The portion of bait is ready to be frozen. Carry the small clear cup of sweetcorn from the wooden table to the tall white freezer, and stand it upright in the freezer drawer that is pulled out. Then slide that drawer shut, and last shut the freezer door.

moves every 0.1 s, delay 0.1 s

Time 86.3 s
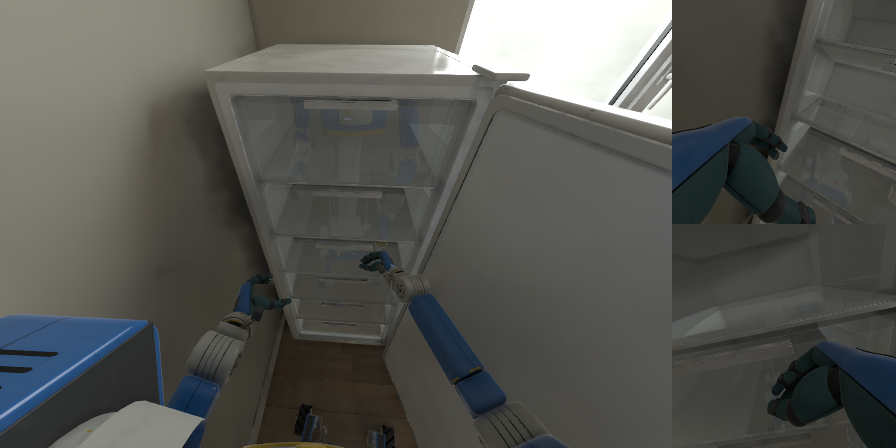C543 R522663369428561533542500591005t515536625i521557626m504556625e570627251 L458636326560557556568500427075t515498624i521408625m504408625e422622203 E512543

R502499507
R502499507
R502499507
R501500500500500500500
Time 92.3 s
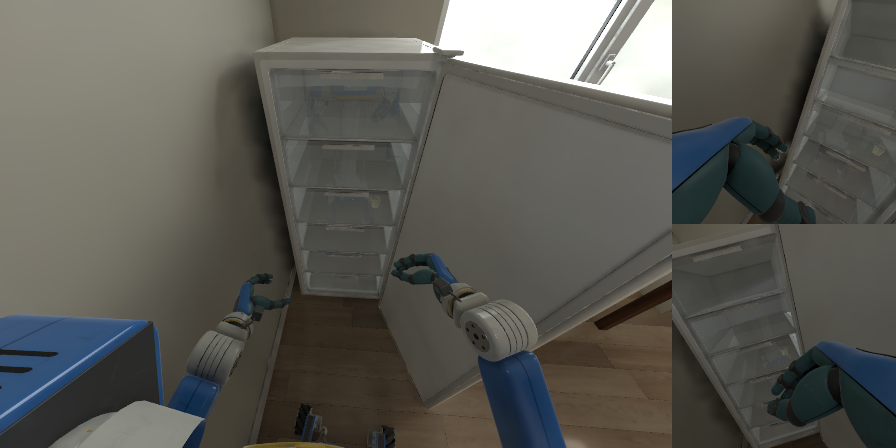C543 R537611322429558541551501586006t515536625i521557626m504557626e579631213 L458636326560558556568500427075t515498624i521408625m504408625e422622202 E512543

R540499461500489500500
R545498456500488500500
R544498456501488500500
R544499456500487500500e531456445
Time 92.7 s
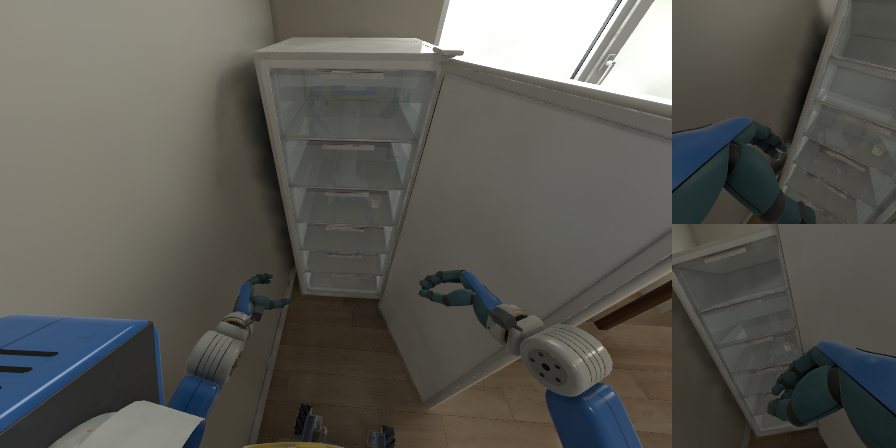C543 R551611307425558531538500592006t515536625i521557626m504557626e595618193 L457636326560558556568500427075t515498624i521408625m504408625e421622202 E512543

R543499456500487501500e520459451
R542498457500487501500e509466458
R542498457500488501500e501474466
R543497458500488500500e497481474
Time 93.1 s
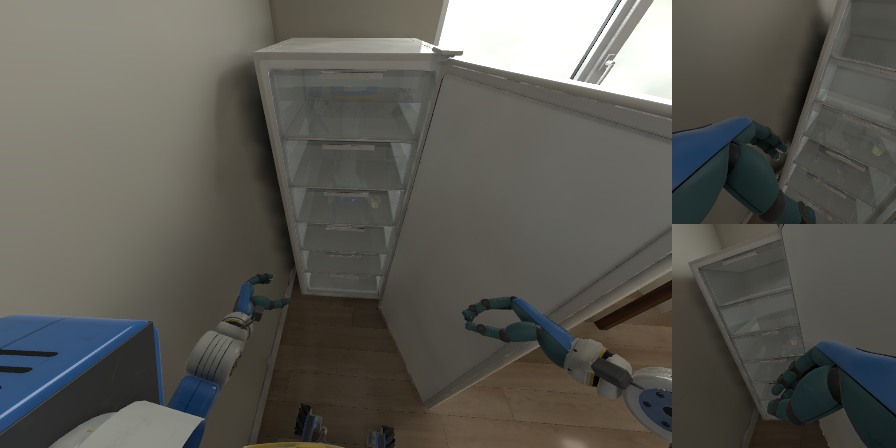C543 R568611290420558518522500598006t515536625i521557626m504557626e600604176 L457636326560558556568500427075t515498624i521408625m504408625e421622202 E512543

R544496459500488500500
R547492464500489500500
R550488472500491501500
R553481482500493501500
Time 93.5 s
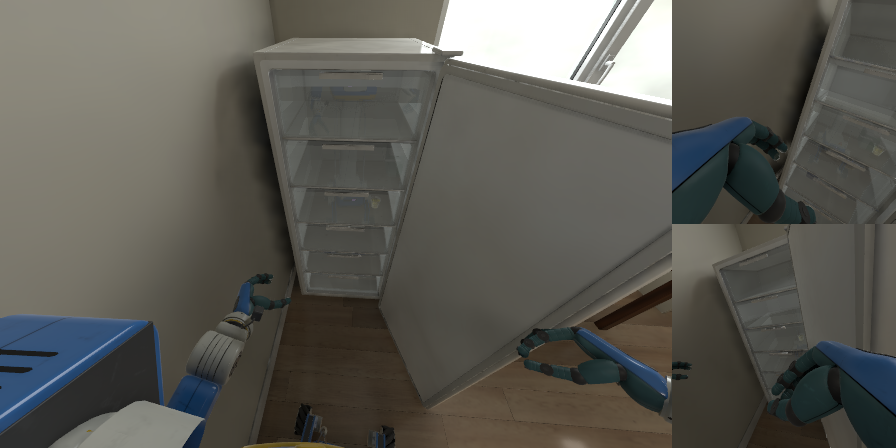C543 R587609275419558507508499600006t515536625i521557626m504557626e601599171 L457636326560558556568500427075t515498624i521408625m504408625e421622203 E512543

R554475492
R553470503499499500500
R551468511499501500500
R549466515499503500500
